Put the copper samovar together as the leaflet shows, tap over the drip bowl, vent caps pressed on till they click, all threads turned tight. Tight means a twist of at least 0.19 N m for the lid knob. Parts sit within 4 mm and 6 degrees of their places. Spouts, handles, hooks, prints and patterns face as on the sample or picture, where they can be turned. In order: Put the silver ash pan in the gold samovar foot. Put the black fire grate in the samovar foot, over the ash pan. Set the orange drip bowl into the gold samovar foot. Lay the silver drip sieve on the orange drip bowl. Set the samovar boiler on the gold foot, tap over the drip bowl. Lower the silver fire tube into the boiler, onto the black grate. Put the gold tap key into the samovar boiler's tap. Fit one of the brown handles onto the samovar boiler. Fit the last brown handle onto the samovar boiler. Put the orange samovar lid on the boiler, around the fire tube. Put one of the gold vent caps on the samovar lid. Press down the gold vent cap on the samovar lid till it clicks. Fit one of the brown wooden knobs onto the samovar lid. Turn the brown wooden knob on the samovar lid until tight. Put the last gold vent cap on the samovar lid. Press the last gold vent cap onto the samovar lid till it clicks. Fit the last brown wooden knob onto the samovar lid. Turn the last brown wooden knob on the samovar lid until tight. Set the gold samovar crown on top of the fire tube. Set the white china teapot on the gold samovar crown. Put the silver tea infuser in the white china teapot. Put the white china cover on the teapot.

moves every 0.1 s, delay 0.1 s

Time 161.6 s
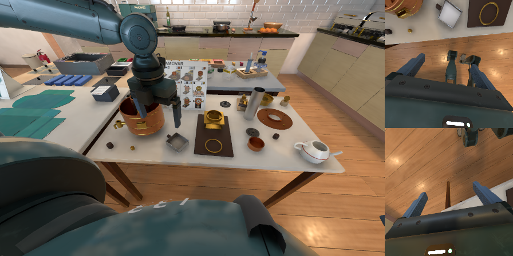C544 R607576253500600500407500537110e629536183 L476569321500600499593500463110e406497300 E522545

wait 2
R500499501500501500500
R500498502500503501500
R500497503501505502500
R500496504501507502500
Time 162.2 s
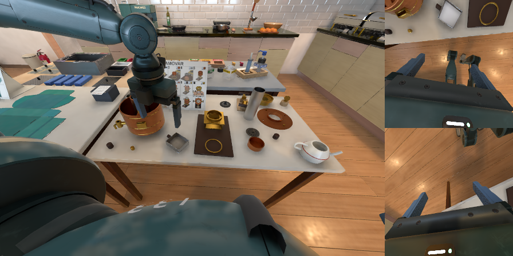C544 R607576254499600501408499539110e629537183 L476569321500600499593500463110e406497300 E522545

R499495505501509502500
R499493507501510502500
R499492508500511503500
R499491509500512503500e504507513 Le501500500
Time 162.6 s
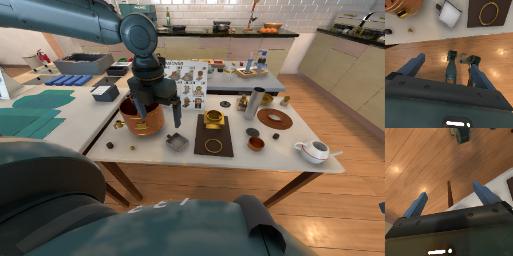C544 R606573257495600502416495553110e630540187 L476569322500600499593500463110e407497300 E522545

R499489510500513502500e504503513
R499486511500514501500e504499515 Le500500500
R499486510499513501500e504499517
R499484509499512500500e504497516 Le500500499
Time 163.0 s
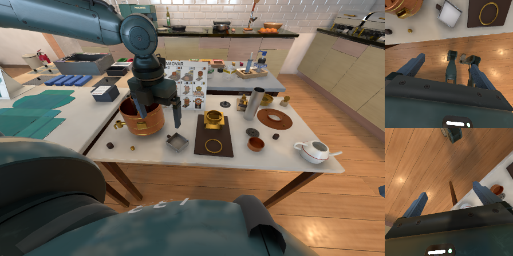C544 R606568260494600503426493566110e632541191 L476569321500600499593500463110e407497300 E522545

R499484508499512500500e502495516
R499483508499512499500e502492515 Le500499499
R500484507498511498500e502491514
R500484506498510498500e501489513
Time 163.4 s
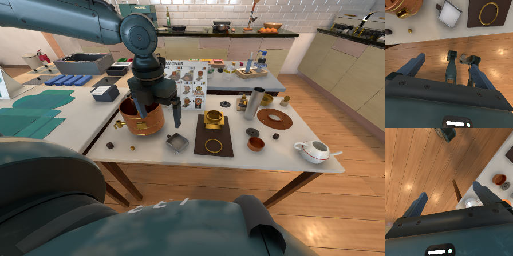C544 R605561264495600502439495579110e633539198 L476569322500600499593500463110e407496300 E522545

R500486504499509498500e500489510
R501487503499508497500e500489507
R501489502499507497500
R501492502500505498500
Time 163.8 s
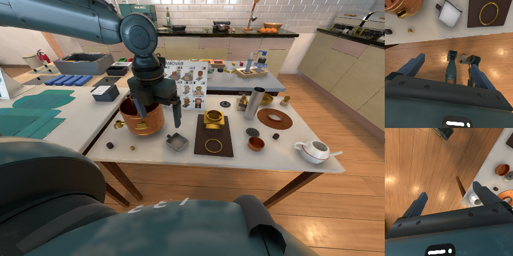C544 R606555266499600500450500587110e633533203 L476569322500600499593500463110e407496300 E522545

R500495501500503499500
R500497500
hold
hold
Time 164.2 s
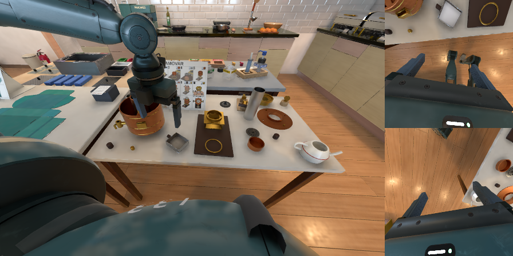C544 R606553266500600500453500588110e633533204 L476569322500600499593500463110e407496300 E522545

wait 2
L499499501
L497499502500498500500
L494498503501497500500
L492497503501496500500
L490495504502496500500e493499492
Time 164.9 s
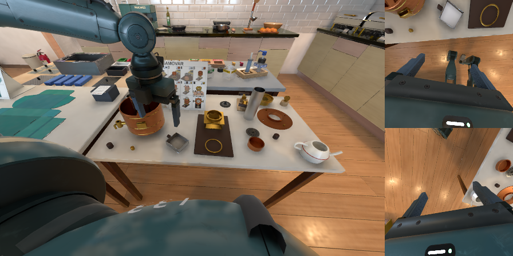C544 R606553266500600500453500588110e633533204 L475568322500600500594500465110e405497299 E522545

L488494506502495500500e493498490
L486494506502493500500e491499489
L484494506502492500500e490500488
L482493506502491500500e489501486
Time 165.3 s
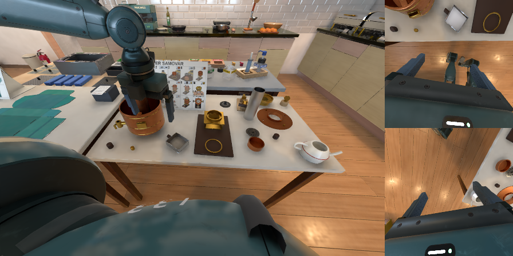C544 R606553266500600500453500588110e633533204 L470566324500600502596500472110e402497295 E522545

L481492506502491499500e487502485
L480492505502490499500e486503484
L479492504501489499500e485505484
L478493503501489498500e485507483
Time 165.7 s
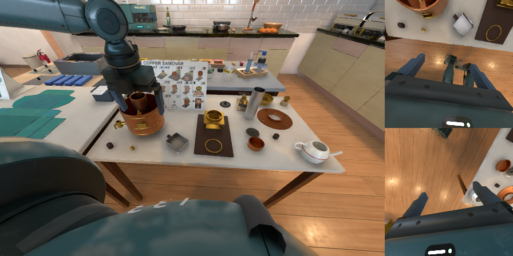C544 R606553266500600500453500588110e633533204 L462563327501600505599500486110e396498288 E522545

L478493503501489497500e484508482
L478494502501489497500e484510483
L479496501500489496500e484513483
L480497500500489496500e485515484
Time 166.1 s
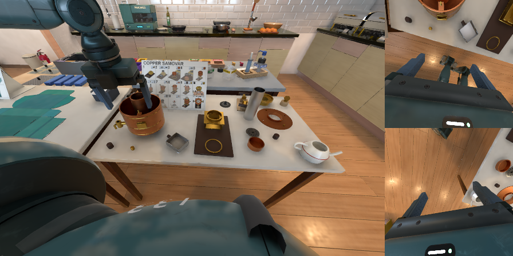C544 R606553266500600500453500588110e633533204 L453560328504600507600496502110e389502281 E522545

L481498499499489496500e485517485
L483500498499489495500e486519487
L485502498498490494500e487520489
L488502498498492494500e488522491
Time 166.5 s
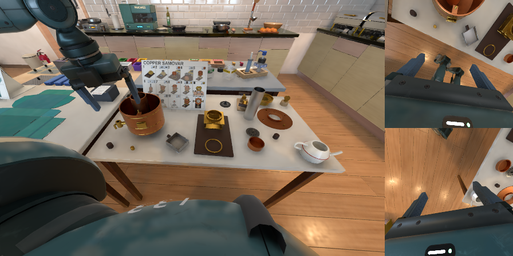C544 R606553266500600500453500588110e633532204 L444559328511599507597488520110e381512273 E522545

L490503497497493494500e490523494
L493505497497493494500e491524496
L496506497496494494500e492525499
L500506497496496494500e494525502
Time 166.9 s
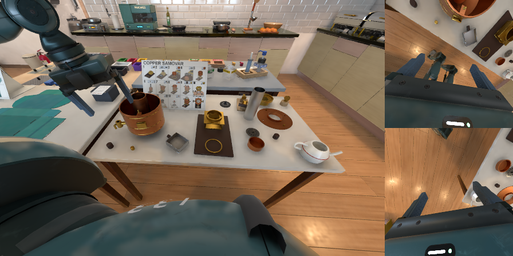C544 R606553266500600500453500588110e633533204 L441560327519598505593481530110e378519271 E522545

L502505498496497495500e496524505
L505504498497498496500e498523508
L507504498497499496500e500520510
L508504499497500497500e501519512
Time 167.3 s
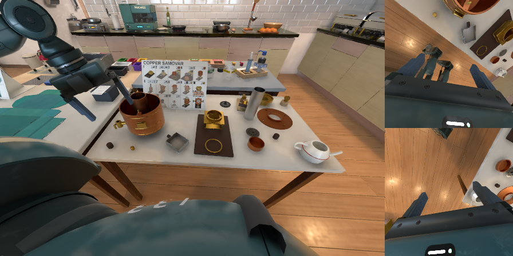C544 R606553266500600500453500588110e633532204 L442563326527596500590475536110e376531274 E522545

L509503500497501498500e502516514
L510502500497502499500e503514516
L511500500497502499500e504510516
L511499500498502500500e505507517
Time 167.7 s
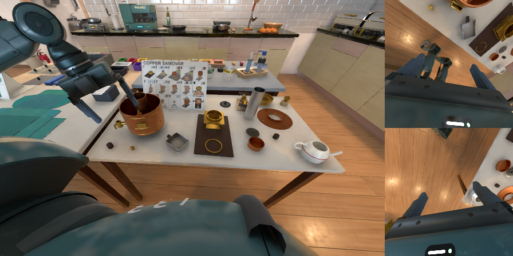C544 R606553266500600500453500588110e633533204 L446564325530595495590474536110e378537281 E522545

L511498500499502502500
L510497500499503503500
L509496500499503503500e508501516
L508496501500502504500
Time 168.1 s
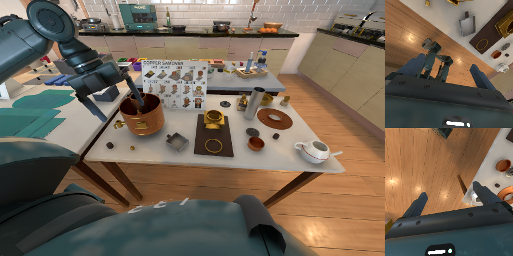C544 R606553266500600500453500588110e633533204 L450563325527596493591476533110e380539286 E522545

L507495501501502505500
L506495501501502505500
L504494501501501505500
L503493501501500505500
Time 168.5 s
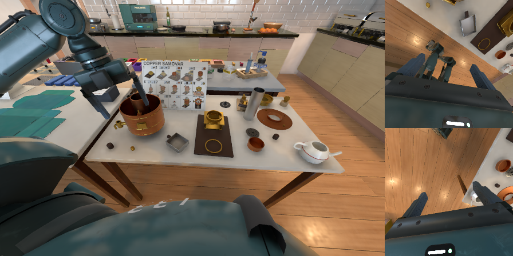C544 R606554266500600500453500588110e633533204 L453561326521598493594482530110e384540293 E522545

L502493501502500505500
L501493502502500506500
L500494501502500506500
L500494501502500505500
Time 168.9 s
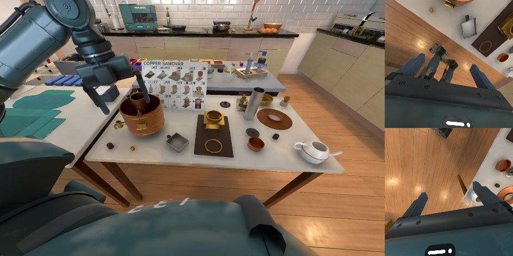C544 R606554266500600500453500588110e633533204 L454558326512599495595490530110e389540300 E522545

L499494501502500505500
Re499500500 L499494501501499504500e493453483
L499495501501499504500e491453481
L496494501501498503500e492459481
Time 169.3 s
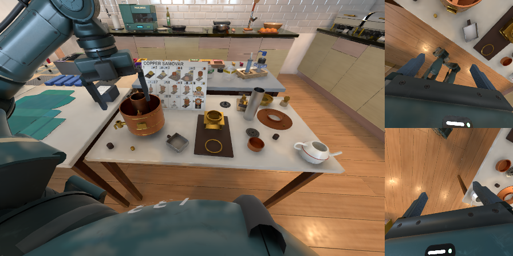C544 R606554266500600500453500588110e633533204 L454556327505600497596496529110e390537302 E522545

L494494501501497503500e494469485
L494494501502497503500e497479490
Le499492496
L499499500
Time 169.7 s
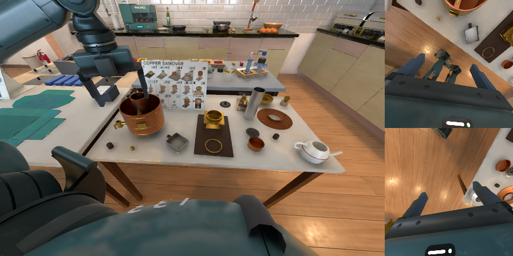C544 R606553266500600500453500588110e633533204 L453553327501600500595499531110e388525298 E522545

hold
hold
hold
L503506506500498501500
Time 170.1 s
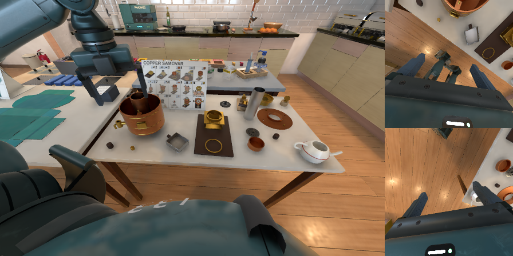C544 R606553266500600500453500588110e633532204 L453553327501600500595500531110e388525297 E522545

L506513513500495501500
L509524519501493501500
L510535523501491500460
L511543525501490500460
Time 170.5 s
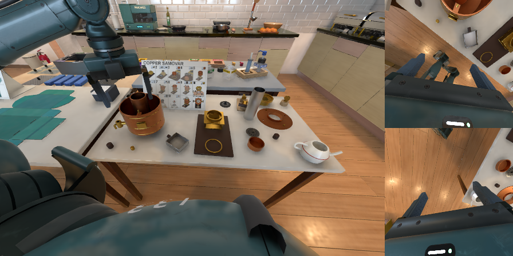C544 R606553266500600500453500588110e633532204 L455559332499600500593501537110e390525300 E522545

L511547526501489500460e510502512
L512549527502488501460
L512549527502488501460
L511549525501489501460
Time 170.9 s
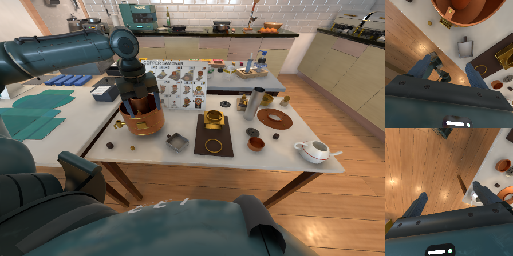C544 R606553266500600500453500588110e633532204 L460581344498600502585501553076e396527307 E522545

L511550525501489500500
L511550525502488500500e521508519
L510549524502488501500e523508519
L509548522501489501500e525510519
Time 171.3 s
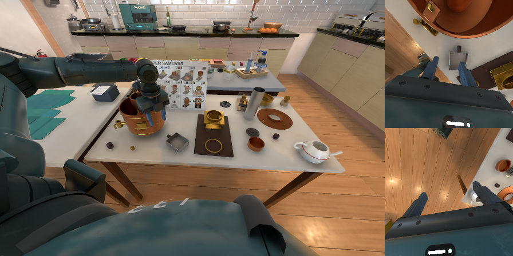C544 R606553266500600500453500588110e633532204 L465602354496600502574501567040e406531316 E522545

L508544519501490501500
L506535514501492500500
L504524509501495500500
L502512504501497500500
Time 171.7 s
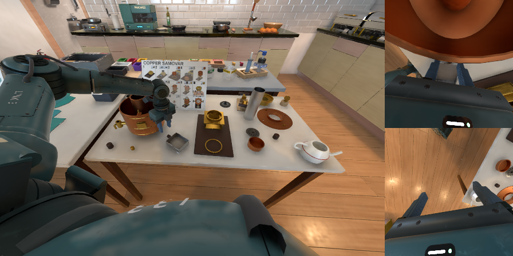C544 R606553266500600500453500588110e633532204 L468618361494600502566502575040e412535320 E522545

hold
L500500500
hold
L500500500
L501504499
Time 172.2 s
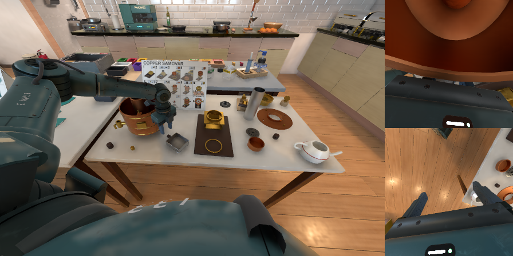C544 R606553266500600500453500588110e633532204 L468621362494600503564502577040e414536321 E522545

L502510498
L501517498
L500522500
L500521500
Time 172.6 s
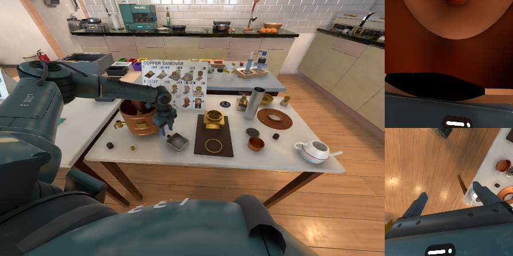C544 R606553266500600500453500588110e633532204 L468626361494600503564502577040e415539322 E522545

L500516500
L500511500
L500508500
hold
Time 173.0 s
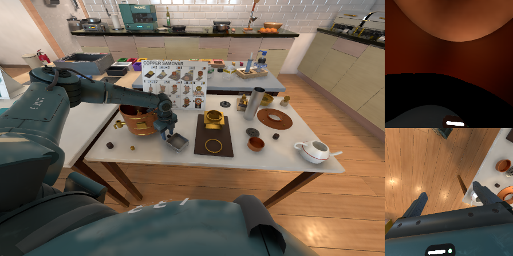C544 R606553266500600500453500588110e633532204 L468633361494600503564502577040e416541323 E522545

hold
L500500501501500500467
hold
L500500500
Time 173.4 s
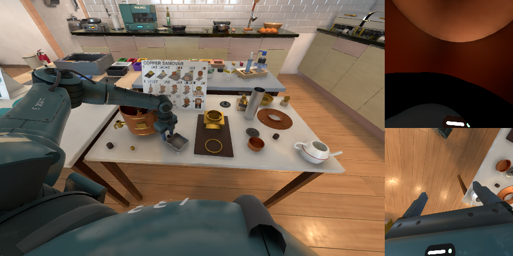C544 R606553266500600500453500588110e633532204 L469634361494600503564501577037e417542323 E522545

hold
hold
hold
hold
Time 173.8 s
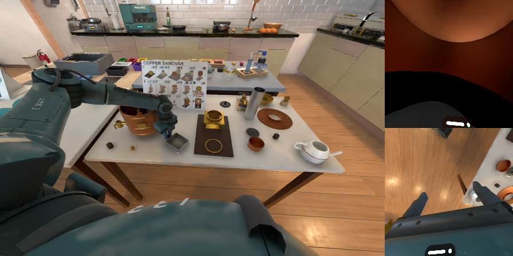C544 R606553266500600500453500588110e633532204 L469634361494600504564501577017e417542323 E522545

hold
L501490499500501500500
L502480498500502500500e497489498
L509471492500506500500e495484497
L514466483500510500500e496482497
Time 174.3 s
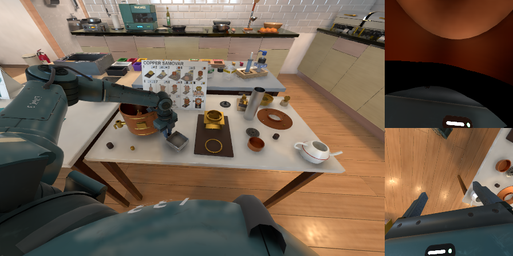C544 R606553266500600500453500588110e633532204 L470626360494600504567501574017e415538322 E522545

L520462476500512500500e496484497
L523461473500513500500e499484498
L526463471499514500500e504483500
L527464470499514500500e507483501
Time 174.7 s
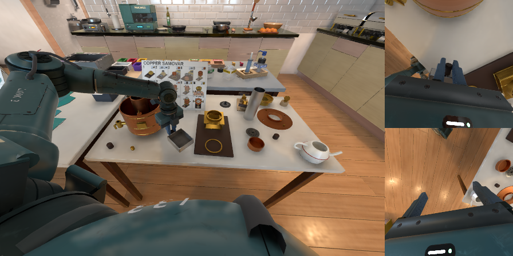C544 R606553266500600500453500588110e633532204 L479610349495600506580501560017e415531321 E522545

L526467470499513500500e509485502
L524473472499512500500e511487503
L519484478499509500500e510491503
L513494485500506500500
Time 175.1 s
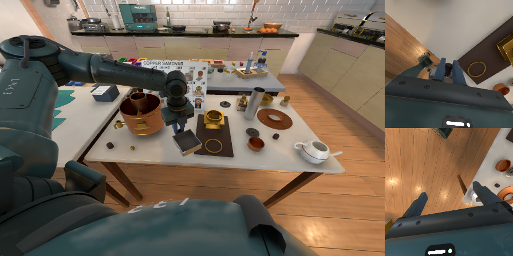C544 R606553266500600500453500588110e633533204 L489599337496600506589501545017e419525323 E522545

L506499493500503499500
L502500498
hold
L500500500499500500500
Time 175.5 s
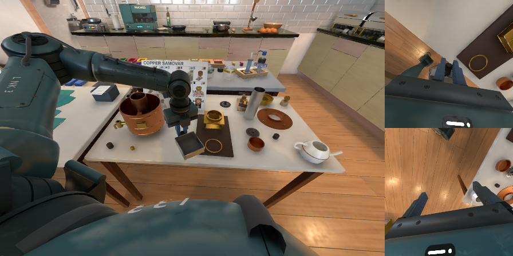C544 R606553266500600500453500588110e633532204 L491599336497600506590500543017e420525323 E522545

hold
hold
hold
B504497506
B511491518
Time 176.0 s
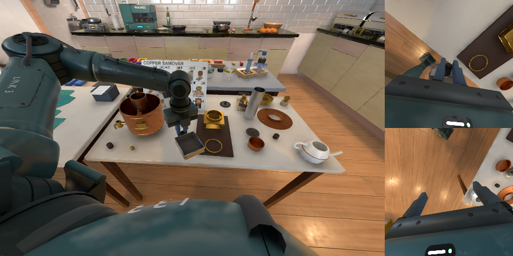C544 R606553266500600500453500588110e633532204 L491599336496600506590501543017e420525323 E522545

B519485531
B526479542
B533475552
B538472560
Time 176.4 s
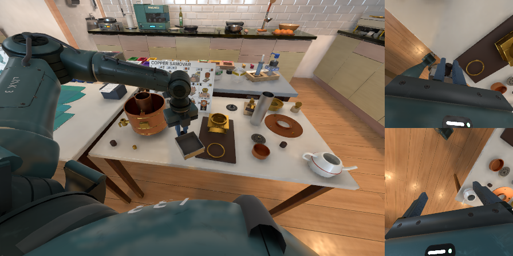C544 R606553266500600500453500588110e631532201 L491599336496600506590501543017e420525323 E522545

B543469567
B544467570
B546467571
B544468569
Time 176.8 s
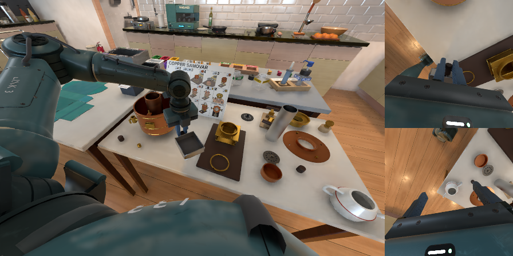C544 R606553266500600500453500588110e630532199 L491599336496600506590501543017e420525324 E522545

B542470566
B538472560
B532476551
B525481541
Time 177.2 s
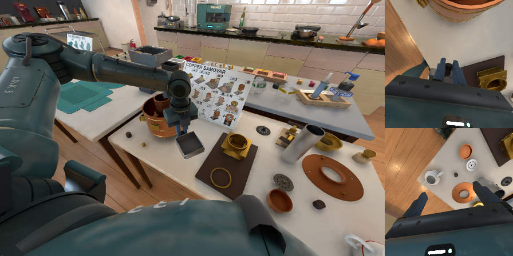C545 R606553266500600500453500588110e633532204 L491599336496600506590501543017e420525323 E522545

B518486530
B510492517
hold
hold
